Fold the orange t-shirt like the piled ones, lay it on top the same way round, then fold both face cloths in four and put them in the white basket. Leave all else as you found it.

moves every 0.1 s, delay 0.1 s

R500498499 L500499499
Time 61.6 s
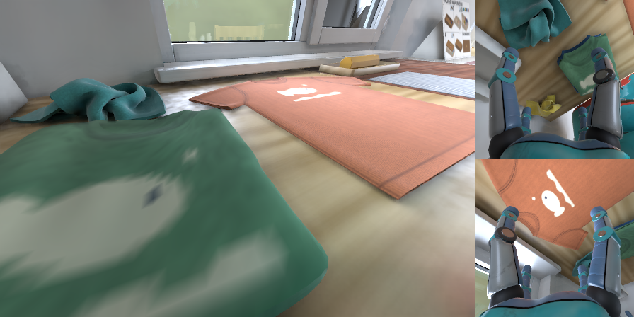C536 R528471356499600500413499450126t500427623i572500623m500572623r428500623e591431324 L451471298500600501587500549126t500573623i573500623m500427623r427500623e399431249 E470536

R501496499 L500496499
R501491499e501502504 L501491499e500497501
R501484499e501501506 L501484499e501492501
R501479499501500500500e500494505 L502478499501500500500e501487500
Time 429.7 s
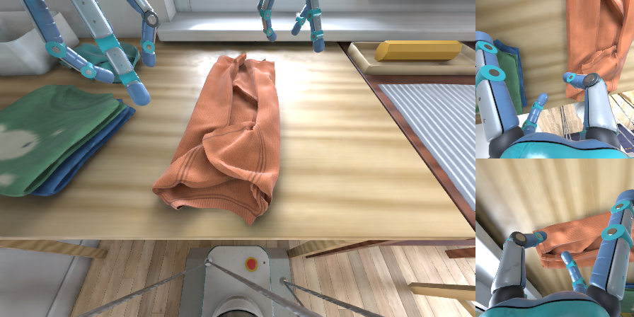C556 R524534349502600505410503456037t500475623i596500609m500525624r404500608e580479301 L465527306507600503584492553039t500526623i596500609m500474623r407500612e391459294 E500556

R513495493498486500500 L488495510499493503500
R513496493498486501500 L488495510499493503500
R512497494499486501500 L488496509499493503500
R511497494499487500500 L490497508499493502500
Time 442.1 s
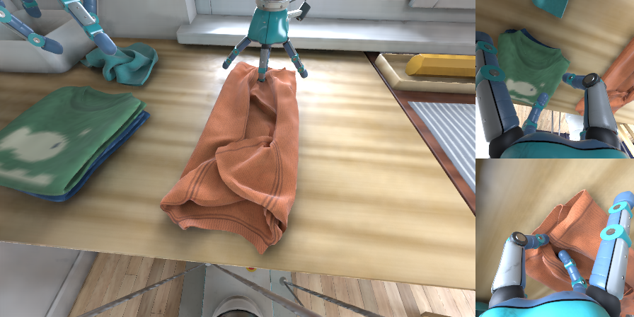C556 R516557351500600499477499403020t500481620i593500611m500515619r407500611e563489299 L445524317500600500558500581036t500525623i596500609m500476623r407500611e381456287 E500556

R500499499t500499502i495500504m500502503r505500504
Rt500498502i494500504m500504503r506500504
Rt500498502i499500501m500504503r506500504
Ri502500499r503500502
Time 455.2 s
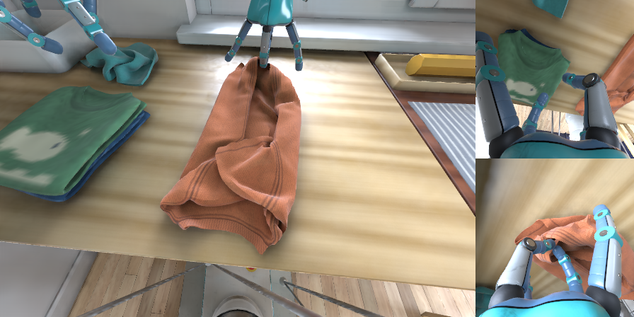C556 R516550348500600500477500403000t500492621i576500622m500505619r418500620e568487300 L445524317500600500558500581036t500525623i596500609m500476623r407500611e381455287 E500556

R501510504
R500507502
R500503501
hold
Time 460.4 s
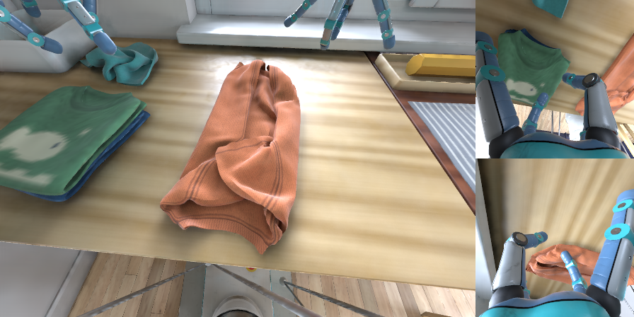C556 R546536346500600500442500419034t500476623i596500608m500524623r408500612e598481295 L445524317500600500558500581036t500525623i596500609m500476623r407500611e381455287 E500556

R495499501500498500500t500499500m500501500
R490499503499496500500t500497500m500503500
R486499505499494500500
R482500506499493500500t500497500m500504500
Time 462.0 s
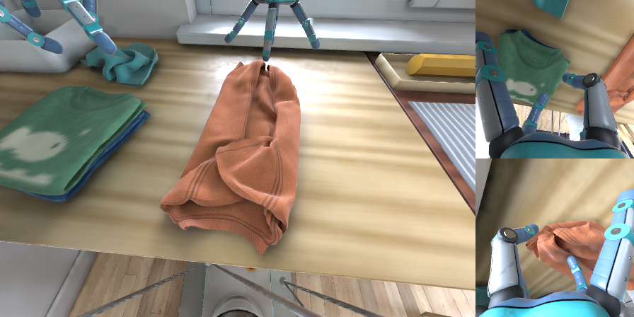C556 R518544355499600494478494403068t500459623i596500608m500541623r408500612e563482301 L445524317500600500558500581036t500525623i596500609m500476623r407500611e381455287 E500556

hold
hold
R501499500500502500500t500501500m500498500
R502499499500505500500t500504500m500496500
R502499499500508500500t500508499i499500501m500489498r497500497
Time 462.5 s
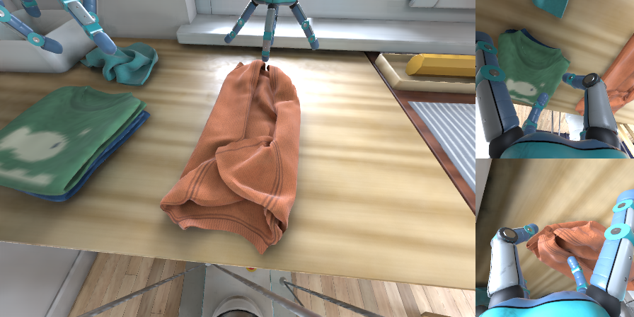C556 R518544355499600495475495403068t500459623i596500608m500541623r408500612e562482301 L445524317500600500558500581036t500525623i596500609m500476623r407500611e381455287 E500556

R503500499500511500500t500503500i500500501m500497500r496500496
R504501498499513501500t500502500m500497500
R504503498499514501500t500511498i498500502m500486497r498500498
R503504498500515501500t500503500i500500499m500497500r496500496
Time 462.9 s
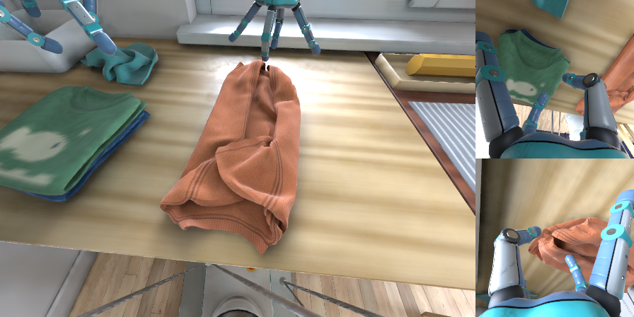C556 R519545354498600494459493409056t500465623i596500609m500534623r408500612e564483300 L445524317500600500558500581036t500525623i596500609m500476623r407500611e381455287 E500556

R502505498500515500500t500504501i501500499m500496501e505502499
R501508498500512500500t500502500m500497500
R501511498500508500500t500512496i499500500m500484494r498500498
R500514497500505500500t500502500i502500498m500498500r496500496
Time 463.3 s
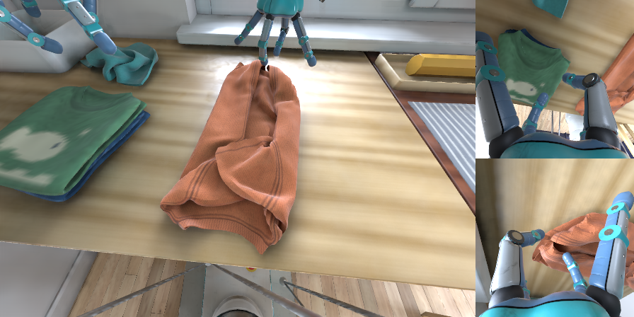C556 R520549354496600495442493419041t500472623i594500611m500527622r408500612e566485300 L445524317500600500558500581036t500525623i596500609m500476623r407500611e381455287 E500556

R500514498500505500500t500508498i501500499m500490497r498500498
R500512499500504500500t500498502i504500496m500506503r495500496
R500509499500503500500t500503499i503500497m500496499r496500496
R500504499t500496502m500506503r497500497
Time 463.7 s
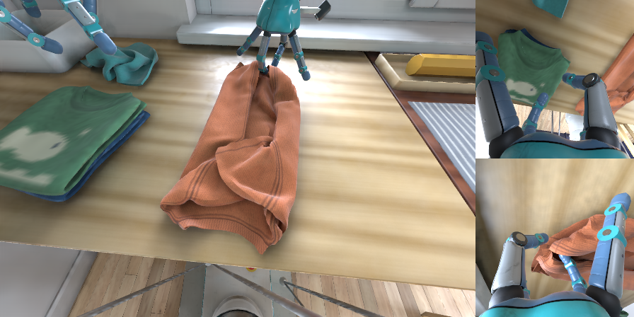C556 R520555354496600495437493423030t500477622i593500612m500521621r408500612e565488299 L445524317500600500558500581036t500525623i596500609m500476623r407500611e381455287 E500556

Rm500505502r497500497
R500499499r498500498
Rr498500498
hold
Rr498500498
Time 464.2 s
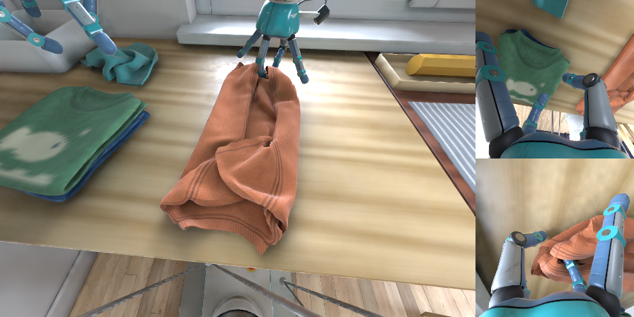C556 R520556354496600495436493423037t500474623i592500612m500525623r409500613e564489299 L445524317500600500558500581036t500525623i596500609m500476623r407500611e381455287 E500556

R500499499
R500500499
R500501499r496500497
R500501499
R500501499
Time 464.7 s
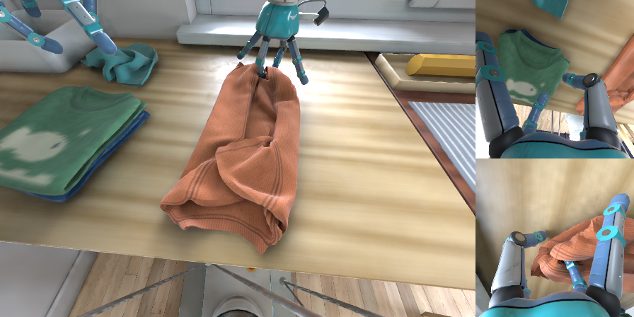C556 R520557354496600495437493423037t500474623i592500612m500525623r409500613e564489299 L445524317500600500558500581036t500525623i596500609m500476623r407500611e381455287 E500556

R500501499r497500497
Rr497500497
Rr497500497
R500501499
Rm500502501
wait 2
Rt500502499i504500496m500498499r497500497
Rt500508498i503500497m500490497r498500499
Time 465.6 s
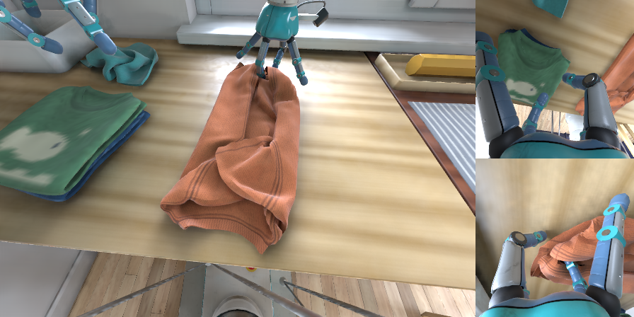C556 R520557354496600495437493423037t500474623i592500612m500525623r407500611e564489299 L445524317500600500558500581036t500525623i596500609m500476623r407500611e381456287 E500556

R499500498t500515494i501500499m500480492r501500500
R499500498t500522488i499500501m500470482r503500502
Rt500520488i497500502m500472482r505500504
R499499498t500514492i496500503m500481487r505500504
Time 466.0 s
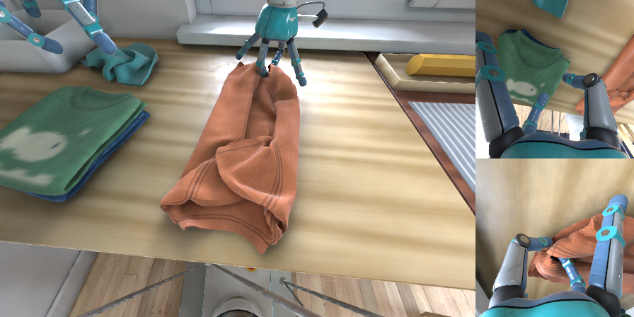C556 R520557353496600495437493423004t500489617i590500614m500507615r408500612e564489298 L445524317500600500558500581036t500525623i596500609m500476623r407500611e381455287 E500556

R499499497t500512494m500484490r506500504
R499500498i495500503m500484490r506500504
R499501498t500513494i497500502m500484492r506500504
R499501498t500510497i497500502m500490497r506500503
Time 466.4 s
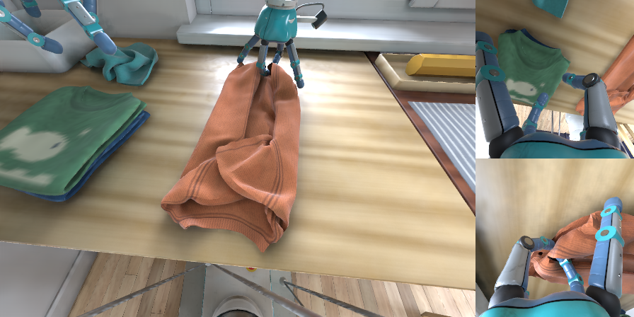C556 R519558353496600495437493423001t500491618i586500617m500505615r414500617e564490298 L445524317500600500558500581036t500525623i596500609m500476623r407500611e381455287 E500556

R499501498t500508498i497500502m500492498r505500503
R499502498t500506498m500495499r504500502
R499502497t500505498i499500500m500495499r501500500
R499502497t500501500i506500496m500499501r493500496
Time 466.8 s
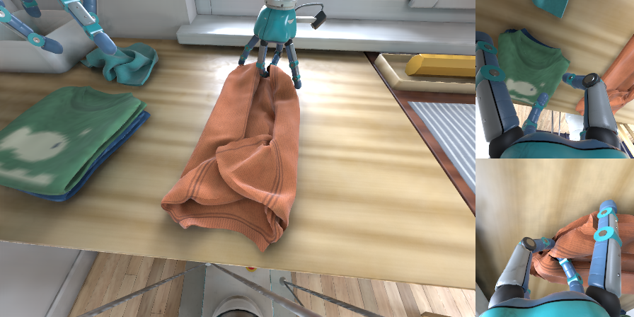C556 R519558353496600495436494423001t500491621i583500619m500506619r420500620e564490298 L445524317500600500558500581036t500525623i596500609m500476623r407500611e381456287 E500556

R499502497t500504499i513500490r484500489
R499501497t500510495i507500495m500490494r490500494
R499501497t500519488i501500499m500479483r499500499
R499501497t500525480i494500504m500470471r505500504
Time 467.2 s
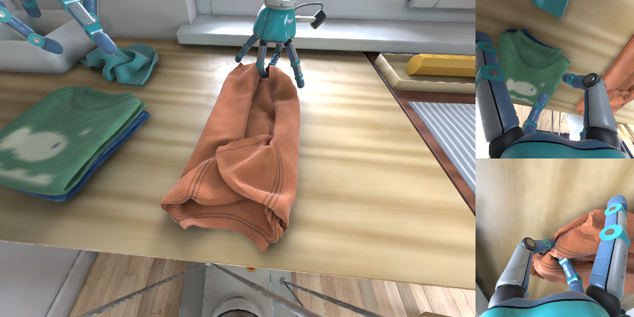C556 R519558352496600495437494423001t500492621i591500613m500506620r410500613e564490298 L445524317500600500558500581036t500525623i596500609m500476623r407500611e381456287 E500556

R499501497t500526479m500469470r506500504
R499501497i494500504r506500504
Ri494500503r503500502
Ri494500503m500469470r504500502
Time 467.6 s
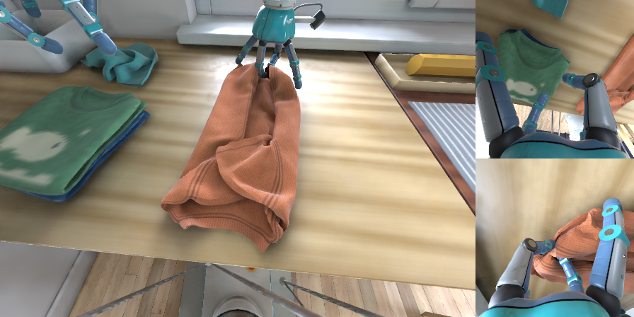C556 R518558352496600495437493423000t500493621i585500617m500506619r415500617e564490298 L445524317500600500558500581036t500525623i596500609m500476623r407500611e381455287 E500556

R500501498i494500503
Ri495500503
Ri496500502r504500502
Rr504500502
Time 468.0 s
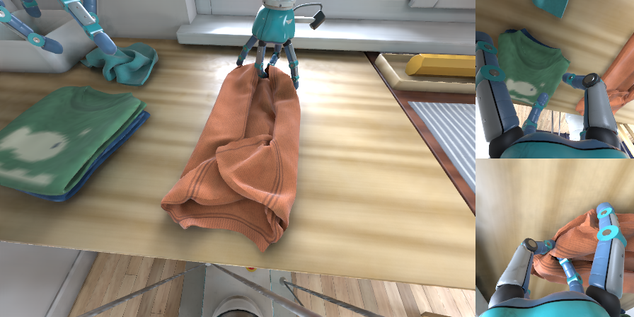C556 R518558351496600495437493423000t500493621i578500620m500506619r419500620e564490298 L445524317500600500558500581036t500525623i596500609m500476623r407500611e381455287 E500556

Rt500525479i498500501
Rr503500501
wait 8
R500498499
R500496498501499499500
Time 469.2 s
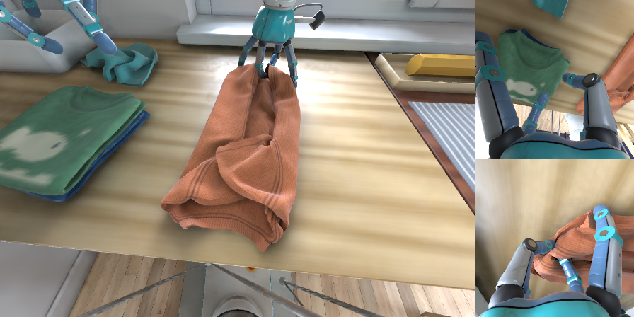C556 R518558351496600495437493423000t500493621i576500622m500506619r424500622e564490298 L445524317500600500558500581036t500525623i596500609m500476623r407500611e381455287 E500556

R500494497
R500490495502499498500
R500486494503498498500
R499483493503496498500
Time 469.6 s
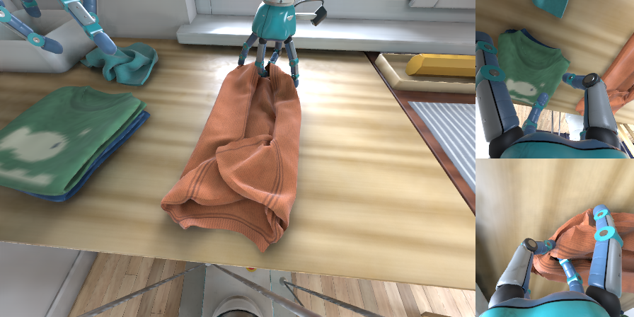C556 R518555350498600497437496422000t500493621i575500622m500506619r424500622e567489299 L445524317500600500558500581036t500525623i596500609m500476623r407500611e381455287 E500556

R500481492502495499500
R499481490501494499500
R498482489500494500500
R497484489500494500500
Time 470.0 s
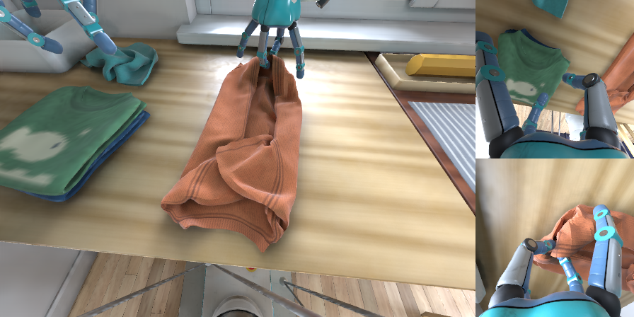C556 R518548347500600500443500418000t500493621i575500622m500506619r424500622e572487299 L445524317500600500558500581036t500525623i596500609m500476623r407500611e381455287 E500556

R498486489500495500500
R499489491500496500500
R499492493500497500500
R499495496
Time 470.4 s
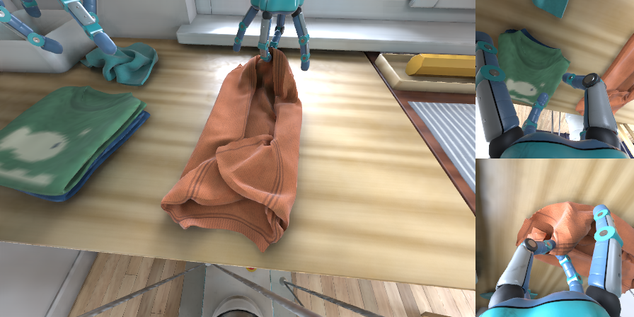C556 R517543343500600500450500414000t500493621i575500622m500506619r424500622e575485300 L445524317500600500558500581036t500525623i596500609m500476623r407500611e381455287 E500556

hold
hold
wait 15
R501500500
R501503501
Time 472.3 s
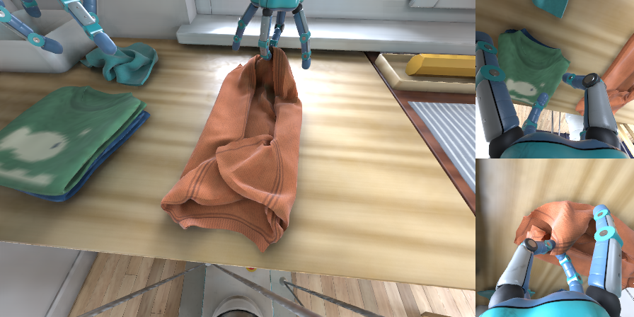C556 R517542342500600500451500413000t500493621i575500622m500506619r424500622e575485300 L445524317500600500558500581036t500525623i596500609m500476623r407500611e381455287 E500556

R502506502
R502508502
R502509502
R502511502
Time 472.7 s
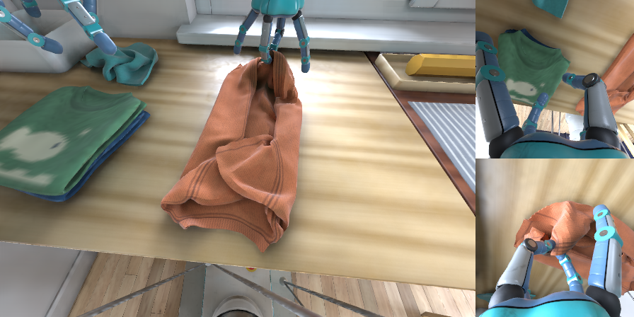C556 R517545343500600500451500413000t500493621i575500622m500506619r424500622e575486300 L445524317500600500558500581036t500525623i596500609m500476623r407500611e381455287 E500556

R502512502
R503512501
R502510501
R501509501
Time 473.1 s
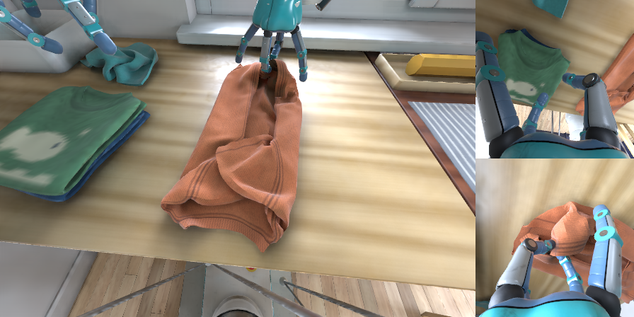C556 R518550344500600500451500413000t500493621i575500622m500506619r424500622e574488299 L445524317500600500558500581036t500525623i596500609m500476623r407500611e381455287 E500556

R500507500
R500505499
hold
hold
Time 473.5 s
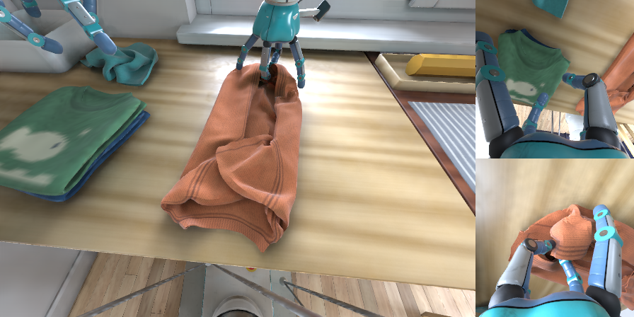C556 R519554345500600500451500413000t500493621i575500622m500506619r424500622e573490298 L445524317500600500558500581036t500525623i596500609m500476623r407500611e381455287 E500556

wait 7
Rt500521483i503500498m500473476r497500499
Rt500508494i512500494m500488492r488500494
Rt500494501i512500493m500506502r485500491
Rt500490503i513500491m500510504r484500489
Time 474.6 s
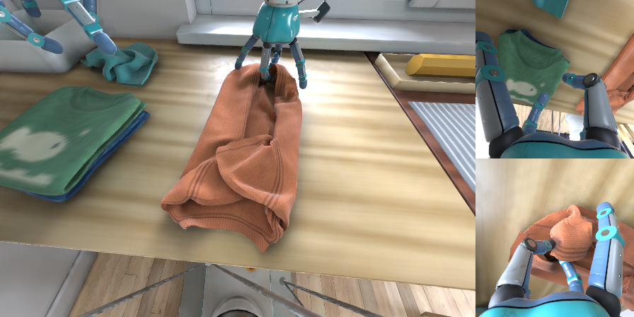C556 R519554345500600500451500413001t500492621i583500619m500507619r417500619e573490298 L445524317500600500558500581036t500525623i596500609m500476623r407500611e381455287 E500556

Rt500489503m500512504r491500493
Rt500494502i507500495m500508503r494500495
R500497499t500494500m500508501r497500497
R500495499t500499500m500502500
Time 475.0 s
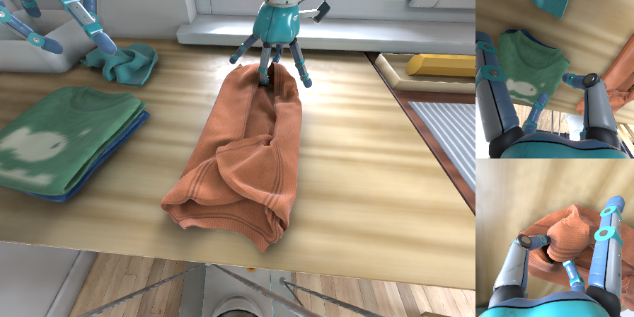C556 R519554345500600500451500413021t500482624i590500614m500517623r405500610e573490298 L445524317500600500558500581036t500525623i596500609m500476623r407500611e381455287 E500556

R500491500500498500500t500494500m500507500
R499486501500495500500t500499500i503500497m500502500
R499482505500491500500t500492500i503500497m500509500
R498480509500488500500t500498500m500501500
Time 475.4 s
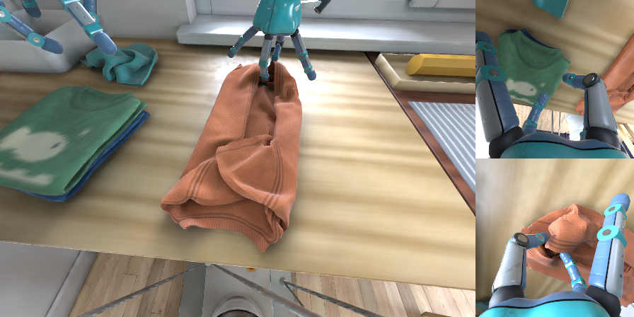C556 R518550345500600500455500411031t500478623i592500612m500522623r404500608e574489299 L445524317500600500558500581036t500525623i596500609m500476623r407500611e381455287 E500556

R497483512500486500500t500491500i505500496m500509500
R497487514500486500500t500498500m500502500
R497492512500489500500t500492500m500509500
R498496509501493500500
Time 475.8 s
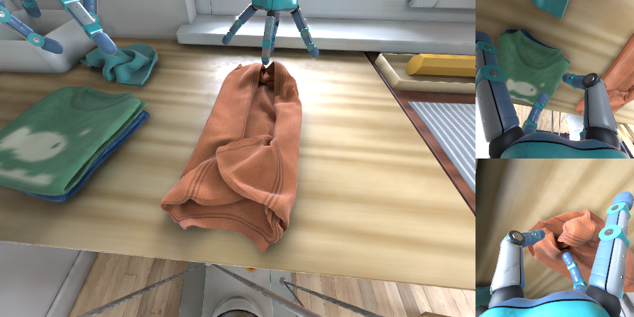C556 R517544351500600499474499403043t500471623i595500610m500528623r404500608e570484300 L445524317500600500558500581036t500525623i596500609m500476623r407500611e381455287 E500556

R499498504
R500498502500499500500
hold
R500499499
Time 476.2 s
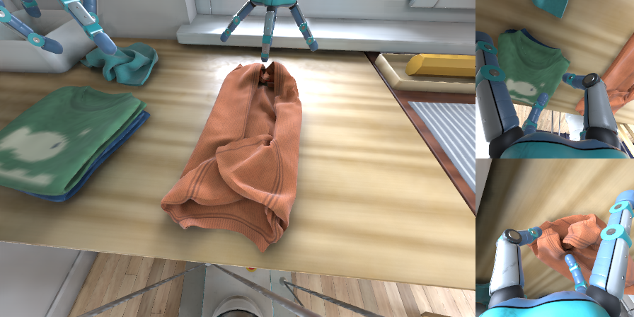C556 R517544353500600499479499402055t500466623i596500609m500534623r404500608e567483301 L445524317500600500558500581036t500525623i596500609m500476623r407500611e381455287 E500556

Rt500499500m500501500
R500499498t500497500m500503500
R500500497t500499500m500501500
R500501495t500493500m500507500
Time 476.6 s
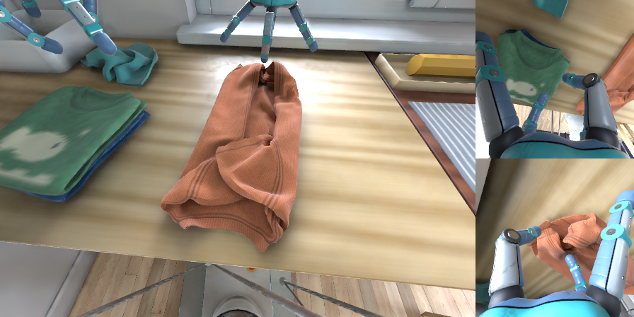C556 R517544353500600500479499402058t500464623i596500609m500536623r404500608e567483301 L445524317500600500558500581036t500525623i596500609m500476623r407500611e381455287 E500556

R500502493499501500500t500499500m500501500
R500503493498501500500t500492500m500509500
R499504493498501500500t500498500m500502500
R499505493t500491500m500509500
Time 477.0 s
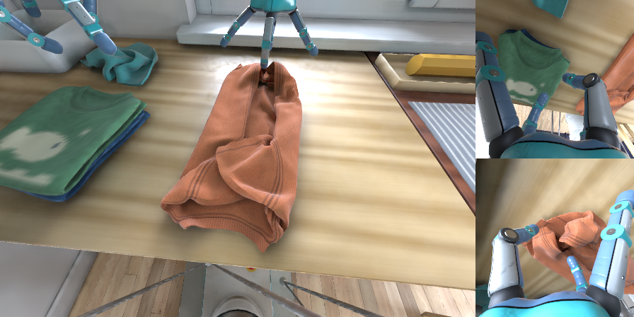C556 R517546350500600498478498403069t500458624i596500609m500541623r404500608e568484300 L445524317500600500558500581036t500525623i596500609m500476623r407500611e381455287 E500556

R499506494t500499500m500502500
R500507496t500494500m500507500
R499508497t500498500m500502500
R499508497m500502500
